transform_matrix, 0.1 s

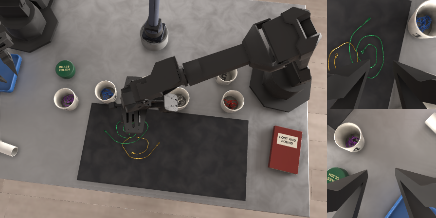R 296 -359 147, 28 32 -90, 75 -67 0, 34. L 314 6 112, 7 -25 -97, -96 -27 0, 28. Camera 451 153 831, -23 -7 -97, -24 97 -1
right matrix: 0.603 0.746 0.283 0.296 0.673 -0.666 0.322 -0.359 0.429 -0.004 -0.903 0.147; gripper: 0.034
left matrix: 0.259 -0.963 0.070 0.314 -0.930 -0.268 -0.251 0.006 0.261 0.000 -0.965 0.112; gripper: 0.028

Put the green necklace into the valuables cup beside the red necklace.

left matrix: 0.268 -0.961 0.065 0.314 -0.935 -0.276 -0.223 -0.002 0.233 -0.001 -0.973 0.075
